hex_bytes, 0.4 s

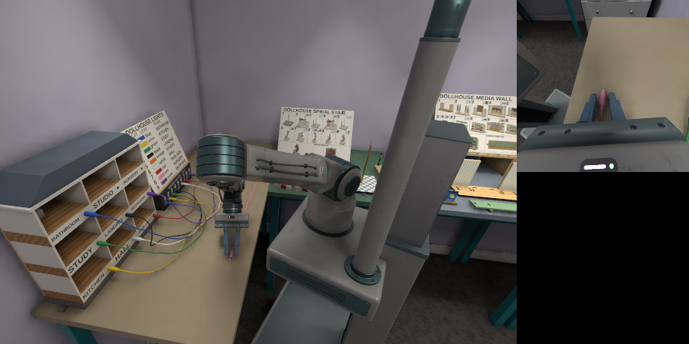R -78 609 559, 2 72 -69, -100 0 -2, 22. Base. Camera 1426, 1 49 87, 100 -2 0

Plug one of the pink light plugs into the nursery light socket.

800800800800800800FFF800800800
